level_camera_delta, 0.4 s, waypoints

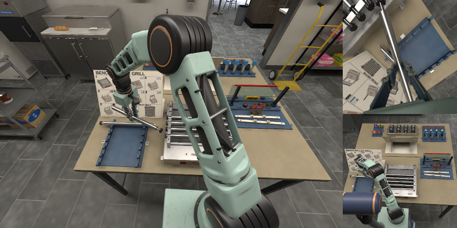R -206 570 468, -1 100 0, -49 0 -87, 24. Base. Head 3 50. Camera 715, 0 76 65, 100 0 0

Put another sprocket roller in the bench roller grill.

R585480511500571499490
